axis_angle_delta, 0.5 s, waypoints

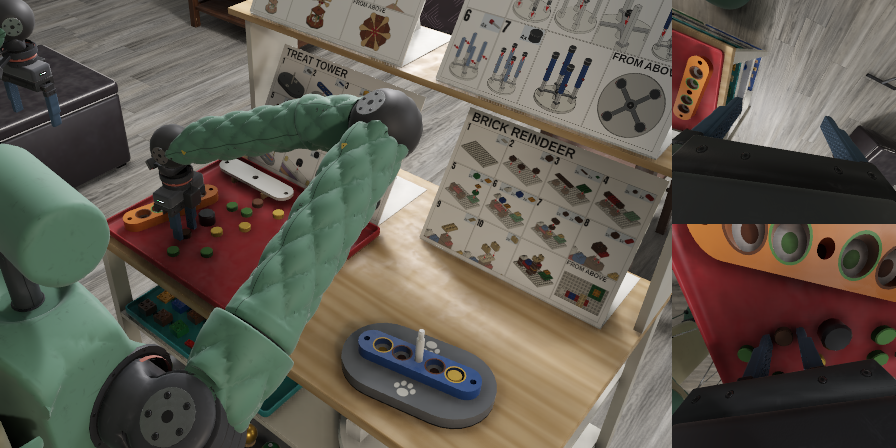R 557 202 26, 0 0 -100, 100 3 0, 35. L 517 552 226, 0 0 -100, 0 100 0, 110. Camera -339 -710 989, 68 40 -61, 52 -86 1

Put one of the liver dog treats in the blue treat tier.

right position: 0.0 -0.1 0.1; rotation: -0.69 0.73 0.01 0.1; gripper: 1.9
left position: 0.0 0.0 0.0; rotation: 0.70 -0.71 0.02 0.1
